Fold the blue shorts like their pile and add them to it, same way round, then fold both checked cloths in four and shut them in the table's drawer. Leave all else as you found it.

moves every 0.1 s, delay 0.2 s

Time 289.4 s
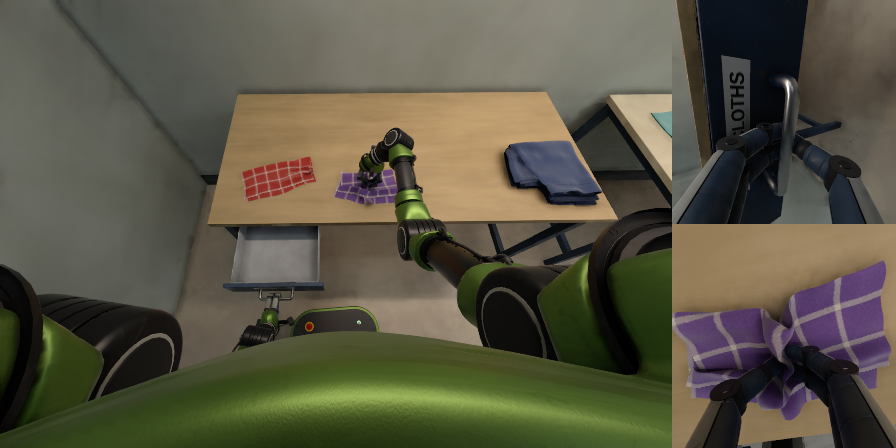C564 R531698393501600500600499495000t500493646i512509647m488511647e552637306 L444731285497556583502583444000t500507644i512499644m488500645e437630182

R499468497
R499468496
R498468494499499500500
R498468493
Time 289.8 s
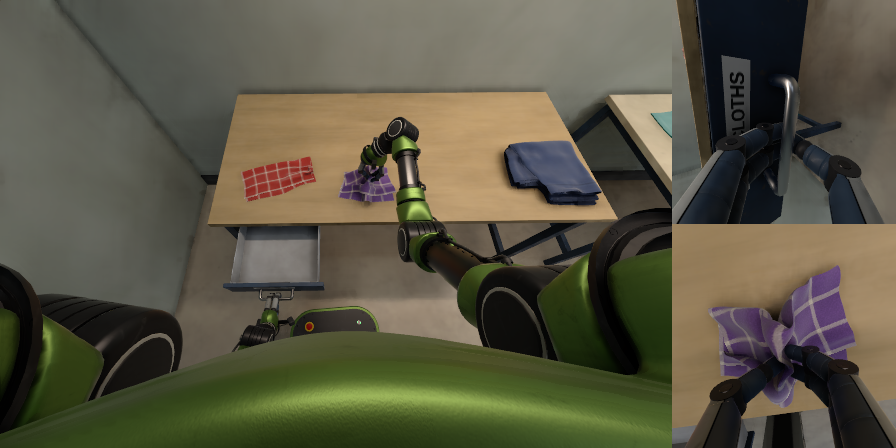C564 R531687393500600500600500495000t500493646i512509647m488511647e552637306 L444732285497556583502583444000t500507644i512499644m488501645e437630183

R497469491500498500500 Li500508496
R495471488
R493473485
R491478483500499500500
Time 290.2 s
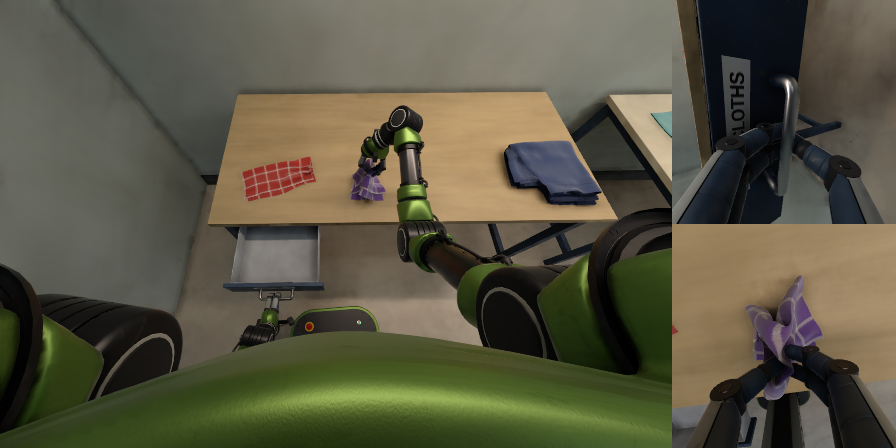C564 R530676390500600500600500497000t500493646i512509647m488511647e552638305 L444732285497556583502583444000t500507644i512499644m488501645e437630183

R490483482499498500500
R492488484
R494492487
hold
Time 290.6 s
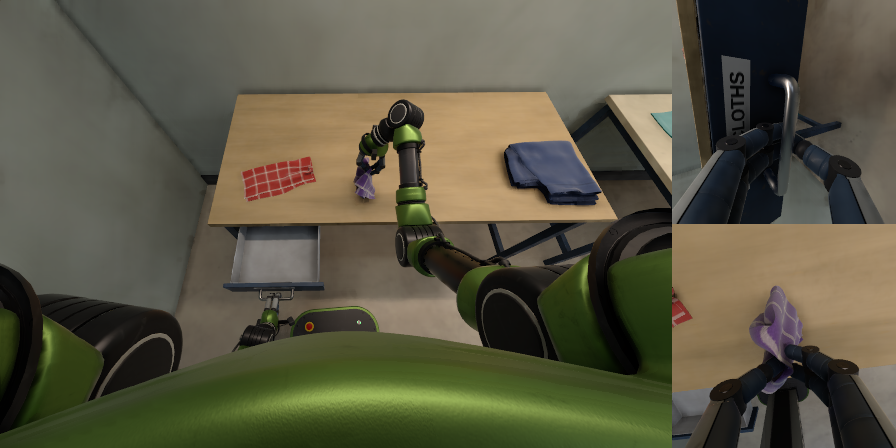C564 R527669385500600500600500498000t500493646i512509647m488511647e551639302 L444732285497556583502583444000t500507644i512499644m488500645e437630183

hold
hold
Li500508495
hold
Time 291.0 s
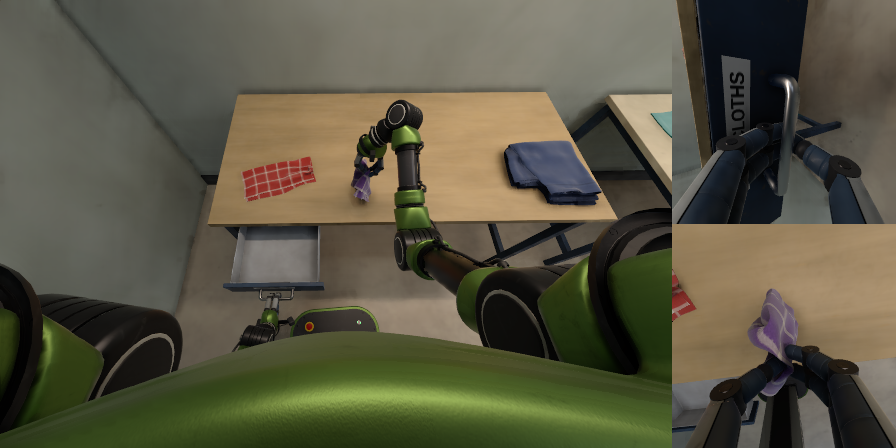C564 R526668383500600499600500499000t500493646i512509647m488511647e550640301 L444732285497556583502583444000t500507644i512499644m488500645e437630183

hold
hold
hold
hold
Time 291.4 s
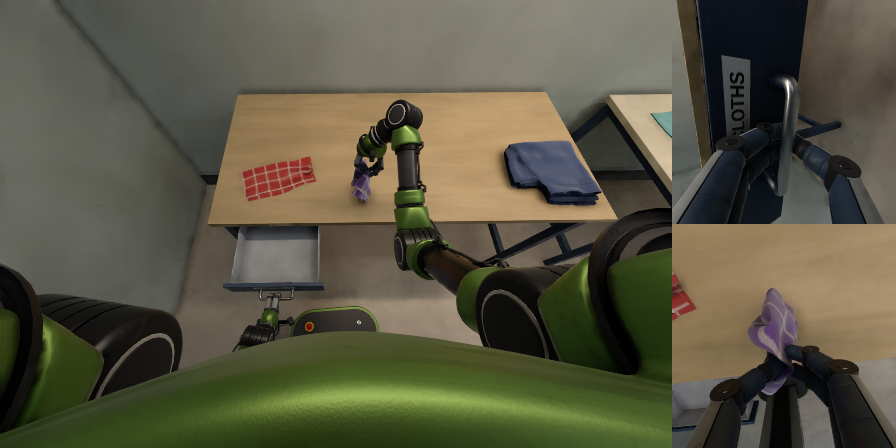C564 R526668383500600499600500499000t500493646i512509647m488511647e550640302 L444732285497556583502583444000t500507644i512499644m488501645e437630183

hold
hold
Li500508496
hold
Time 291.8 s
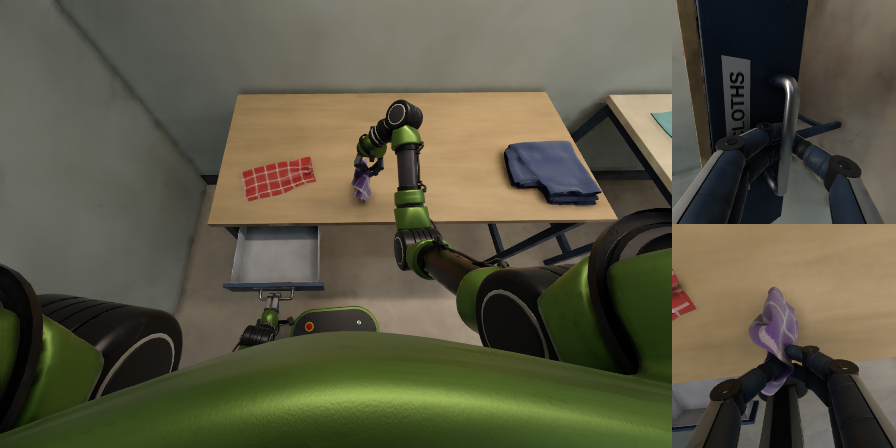C564 R526668383500600499600500499000t500493646i512509647m488511647e550640302 L444732285497556583502583444000t500507644i512499644m488501645e437630183

R500499498 Lt500480488
hold
hold
hold
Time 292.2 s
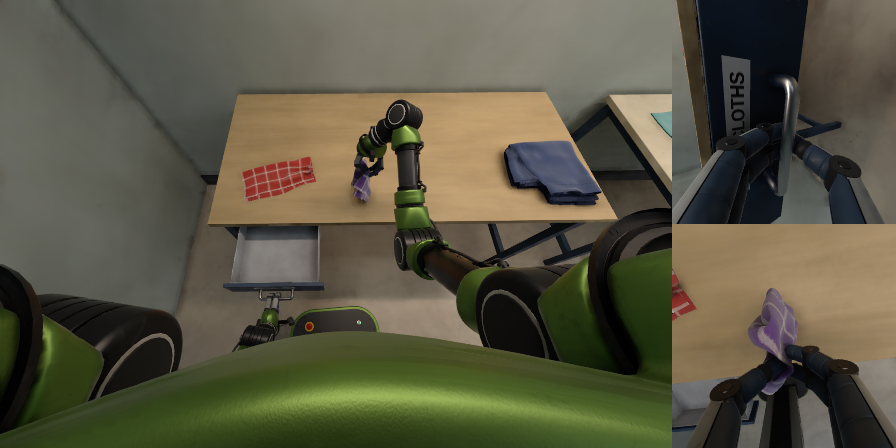C564 R525668383500600499600500499000t500493646i512509647m488511647e550640301 L444732285497556583502583444000t500507644i512499644m488501645e437630183

hold
R500499498
R498498493
R495497486501500500500
